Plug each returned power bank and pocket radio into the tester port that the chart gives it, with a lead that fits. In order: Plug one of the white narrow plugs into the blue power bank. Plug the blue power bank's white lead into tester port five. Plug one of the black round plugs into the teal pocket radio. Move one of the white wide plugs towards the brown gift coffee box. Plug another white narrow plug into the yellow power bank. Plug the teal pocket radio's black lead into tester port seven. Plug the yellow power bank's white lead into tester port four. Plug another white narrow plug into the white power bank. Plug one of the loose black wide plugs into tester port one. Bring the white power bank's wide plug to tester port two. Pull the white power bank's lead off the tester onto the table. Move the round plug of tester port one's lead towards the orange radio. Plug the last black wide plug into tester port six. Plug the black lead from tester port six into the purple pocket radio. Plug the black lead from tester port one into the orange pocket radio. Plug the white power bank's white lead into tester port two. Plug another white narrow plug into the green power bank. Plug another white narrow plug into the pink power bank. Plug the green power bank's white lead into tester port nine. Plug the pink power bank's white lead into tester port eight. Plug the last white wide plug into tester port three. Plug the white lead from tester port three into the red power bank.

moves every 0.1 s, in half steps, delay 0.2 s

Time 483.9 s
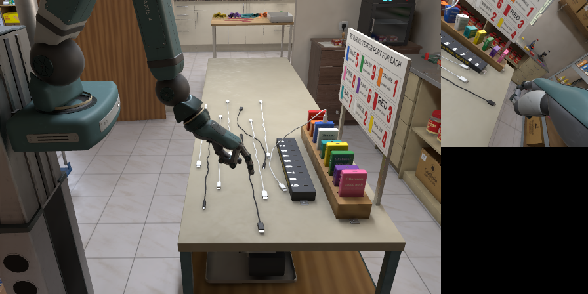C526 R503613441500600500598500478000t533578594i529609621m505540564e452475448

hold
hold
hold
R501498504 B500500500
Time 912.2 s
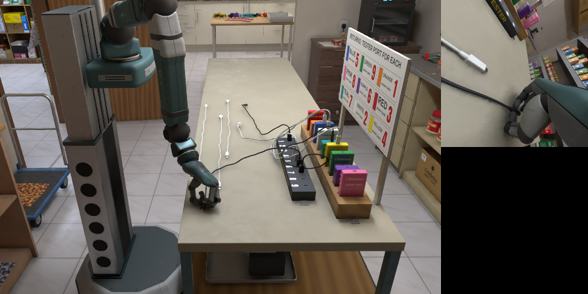C526 R486659468486593467586495449002t517534606i519558607m506543574e459522508

R499504502500500500500t501501499i500500499m500500498
Rm500500497
R500504500i500499500m500500497
Ri500498500m500500497
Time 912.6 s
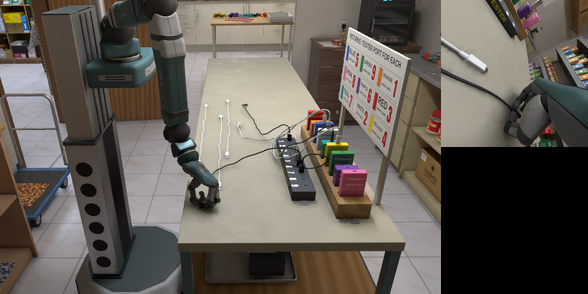C526 R486659468486593467586495449001t518534605i519557606m506543573e460522508

hold
Rt500501501m500500497
hold
R498502500495494503500
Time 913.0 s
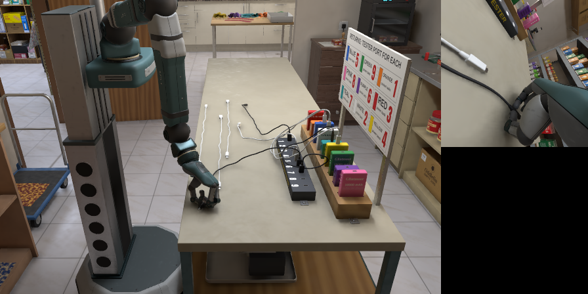C526 R486659468486593467586495449000t518535605i519556606m506544569e460523508

R500504500484484508500t500501500i500498500m500501498
R500504502476476512500
R500504502472474513500
R499504502470474512500
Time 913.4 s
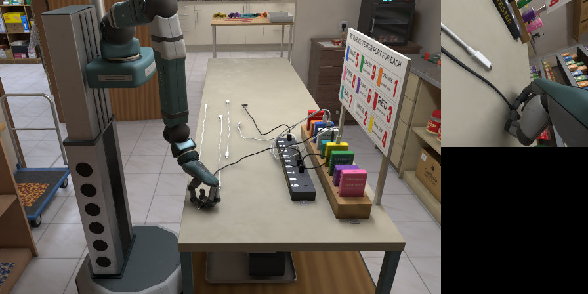C526 R486658468485589456591495459000t518535605i519556607m506544567e460524508

R499504502468476512500
R498504500473482509500
hold
hold
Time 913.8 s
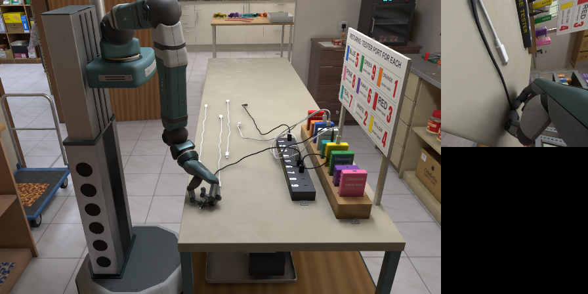C526 R486658468488576436597495475000t518535605i519556607m507545566e462529507

R500504500
hold
R500496500
R500482500
R507468502500498500500t500501500i500497499
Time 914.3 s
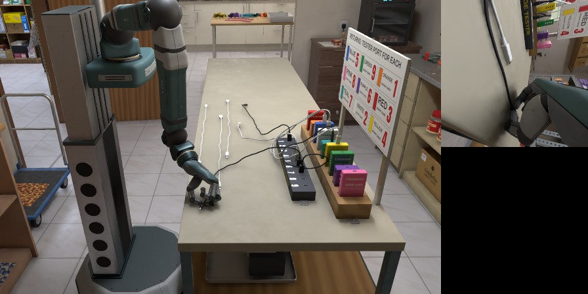C526 R486658468488575435597495476000t518535605i519556607m507545566e462529507

R518462506499498496500m500499501
R534468512500496492500
R552482520501496489500
R562490524501494487500
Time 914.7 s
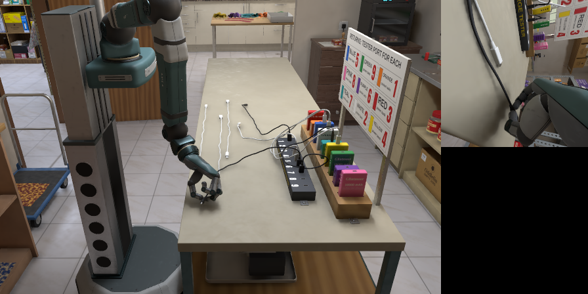C526 R489651468490575435597493477000t518535606i519556608m507544567e463523510

R566492525500494485500
R566494525502494485500
R568494524502494485500
R566494527504494484500
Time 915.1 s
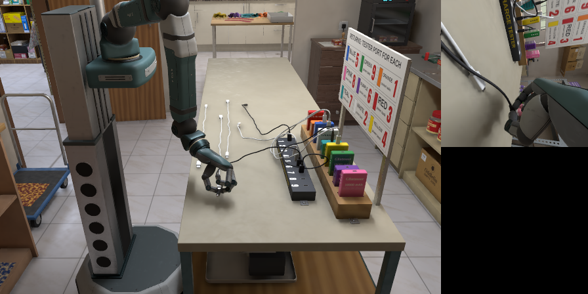C526 R502649473501576435597484481000t518535606i519556608m507543567e469523515

R566492527504494484500
R566492527505494486500
R568492526505494486500
R566494527504494484500
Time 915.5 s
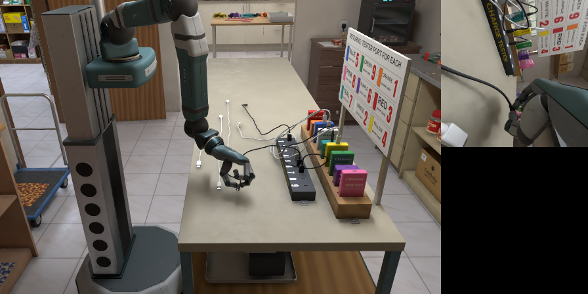C526 R517648478511578438595474484000t518535606i519556608m507543567e475525520

R566492527504494484500
R566492527507494486500
R564494525507496486500
R561498522505496486500
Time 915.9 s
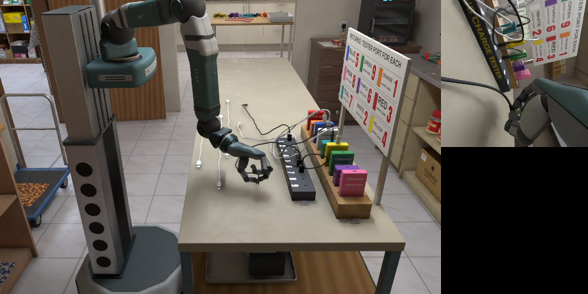C526 R531646484522578441592464487000t518535606i519556608m507543567e479527525

R553502516504496491500
R544506510503496495500
R536508505500496498500
R532510504500496500500
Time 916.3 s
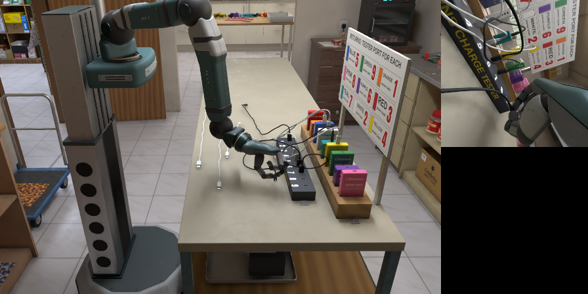C526 R544646487530578445590458488000t518535606i519556608m507543567e483530529

R530512503
R523508500500498500500
R513502501
hold
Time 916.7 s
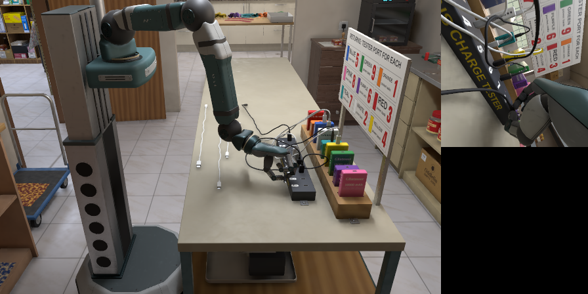C526 R551648488531578446590457490000t518535606i519556608m507543567e484534530

hold
hold
R504504501
R508508500m500500501
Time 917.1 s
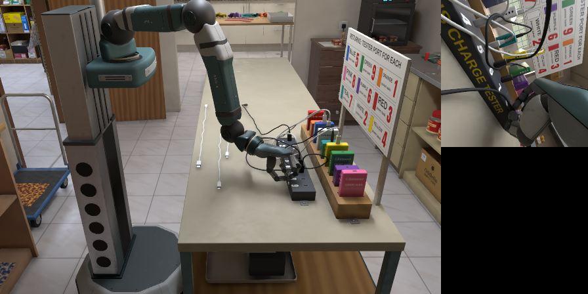C526 R552648488532578446590457491000t518535606i519556608m507543567e484534530

R508508500500500500500t500501500
R506508500m500500502
R504508501i500498499
R504510501500500500500
